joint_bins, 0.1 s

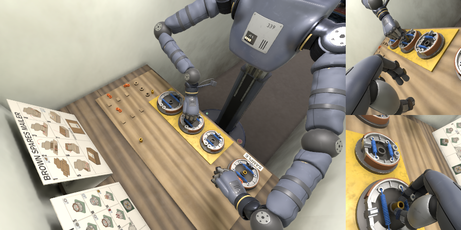R joints 50 39 -88 116 30 -52 38, 406 -26 71, 0 1 -100, 64 77 1, 4, tips 15 32 123, 16 58 125, 7 45 63, -10 43 56, -22 42 51. L joints 55 33 -41 46 98 -103 -113, 565 273 144, 2 -24 -97, 44 87 -21, 31, tips 15 -24 124, 24 -70 125, 7 -70 126, -10 -40 66, -22 -39 60. Torso joints 786. Base. Camera 806 239 800, -39 -40 -83, -75 66 3

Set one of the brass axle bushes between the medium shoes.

127 128 128 127 127 129 128 0 129 133 125 129 123 125 128 128 128 128 128 128 128 128 128 128 128 128 128 128 128 128 83 128 128 128 128 128 128 128 128 128 128 128 128 128 128 128 128 128 128 128
